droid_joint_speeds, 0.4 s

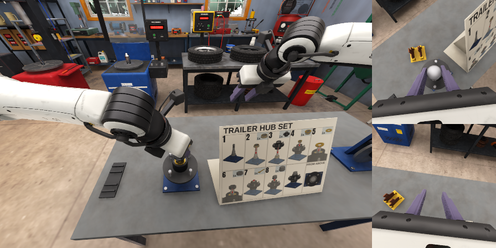R joints 124 49 -113 106 -98 67 58, 583 -241 1082, 57 0 -82, 0 -100 0, 50. L joints 102 28 -93 127 -105 75 68, 403 6 996, 38 -26 -89, -56 -83 0, 44. Torso joints 362. Base. Camera 153 -4 1338, 74 -3 -67, -5 -100 0

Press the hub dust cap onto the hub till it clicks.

[0.00, 0.00, 0.00, 0.00, 0.00, 0.00, 0.00, 0.61, -0.06, -0.02, -0.05, 0.00, -0.10, -0.02, 0.04, 0.73, 0.000, 0.000, 0.000, 0.000]
